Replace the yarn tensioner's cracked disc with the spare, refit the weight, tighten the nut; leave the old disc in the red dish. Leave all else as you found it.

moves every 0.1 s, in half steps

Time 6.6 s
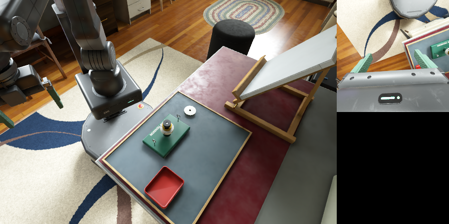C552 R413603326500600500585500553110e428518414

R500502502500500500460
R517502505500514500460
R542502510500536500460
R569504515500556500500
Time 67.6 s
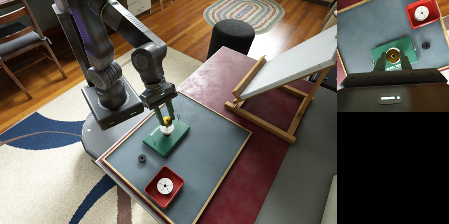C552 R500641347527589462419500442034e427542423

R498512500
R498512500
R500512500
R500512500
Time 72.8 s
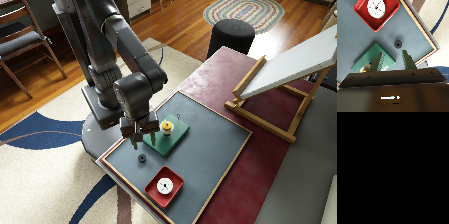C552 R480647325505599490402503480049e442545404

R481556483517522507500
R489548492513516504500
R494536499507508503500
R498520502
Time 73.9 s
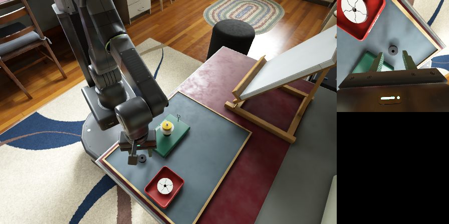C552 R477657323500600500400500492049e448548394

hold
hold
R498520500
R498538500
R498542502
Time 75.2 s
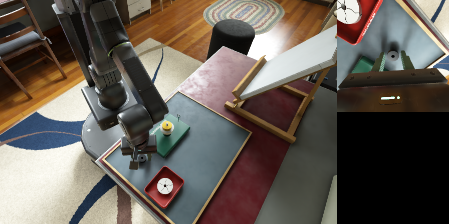C552 R477665323500600500400500493030e450550390

hold
hold
R500502500
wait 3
R500474502500492500500
R503444506500484500500
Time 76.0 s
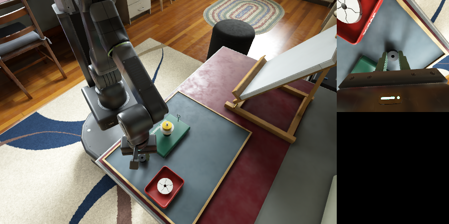C552 R477663323500600500400500491028e450550391

R513420516500476500500
R525414529500470500500
R537418545500468500500
R547428555502466500500
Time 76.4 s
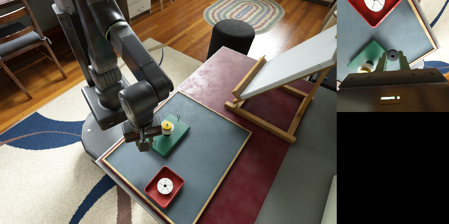C552 R482646328500600499404500471028e444546402

R557444564502466500500
R563462569500466500500
R563482569500470500500
R554500560502472498500
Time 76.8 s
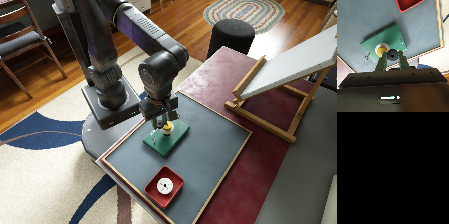C552 R493637341499600499413499450028e442544410

R534520539502482498500
R515530518502490500500
R505524505
hold
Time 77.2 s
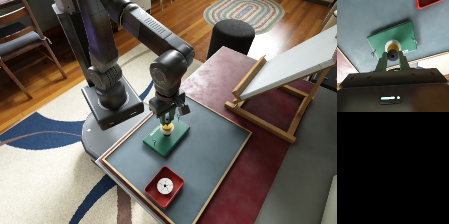C552 R500641348500600501420500440028e444545410

hold
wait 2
R498504500
R498508500
R498510500
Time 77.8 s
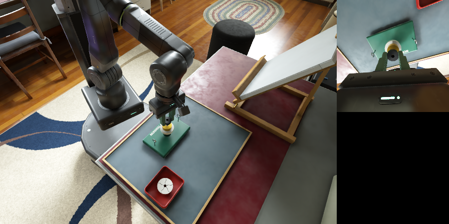C552 R500641348500600500420500440028e444545410

R500512500
R500512500
R498512500
R498512500
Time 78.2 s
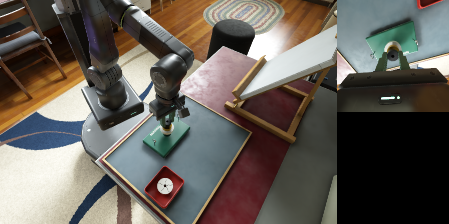C552 R500644348500600500420500440028e445545410

R498512500
hold
R500504500
hold
hold
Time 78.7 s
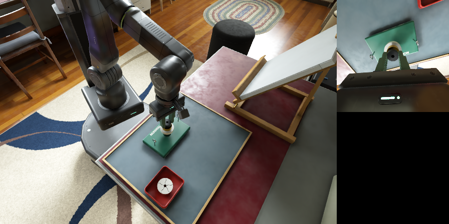C552 R500644348500600500420500440027e445545409

R500504500498546500500
R500504500498592500500
R500504500500612500500
R498504500500614500500
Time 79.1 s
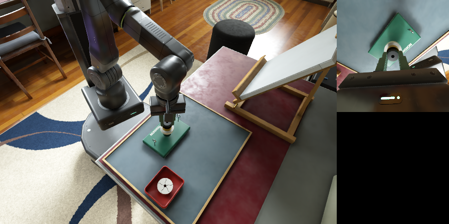C552 R500645348500600500400500499027e445545409

R498504500500616500500
R498504500500616500500
R498504500500616500500
R498504500500616500500
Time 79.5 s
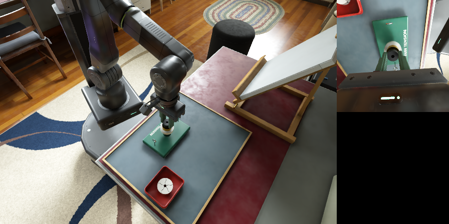C552 R500645348500600500432500574027e445545409

R498504500500614500500
R498504500500614500500
R498504500500616500500
R498504502500616500500
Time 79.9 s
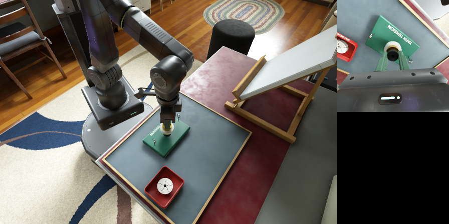C552 R500645348500600500509500600027e445545409

R498504502500614500500
R498504502500614500500
R498504502500616500500
R498504502502616500500
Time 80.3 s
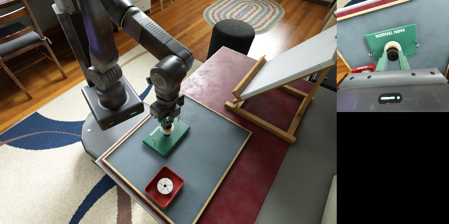C552 R500645347500600500573500568027e445545409

R498504502502614500500
R498504502500614500500
R498504502500616500500
R498504502500616500500
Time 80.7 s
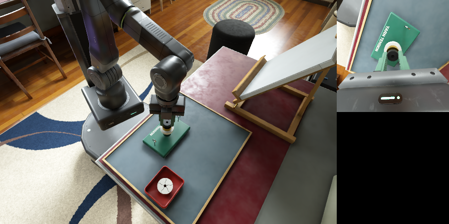C552 R500645347500600500598500481027e446545409

R498504502500616500500
R498504502500614498500
R498504502500614498500
R500504502500616498500
